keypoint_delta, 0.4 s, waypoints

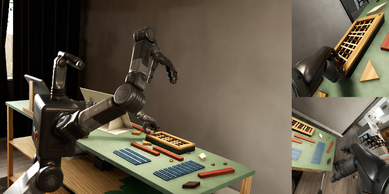R 83 210 1500, 0 100 0, 91 0 42, 96, tips 15 -12 123, 21 106 124, 4 106 125, -13 107 122, -28 104 102. L 86 659 2126, 16 99 3, -96 16 -22, 13, tips 16 -28 104, 18 -68 108, 6 -44 74, -10 -41 66, -21 -39 60. Base. Camera 1572, 1 19 98, 100 -7 0

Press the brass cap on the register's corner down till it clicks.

R505501504499499500499500500t500500500 L502495501488500499502499502t503508509i500500500m500500500r500500500l500500500 B500500500
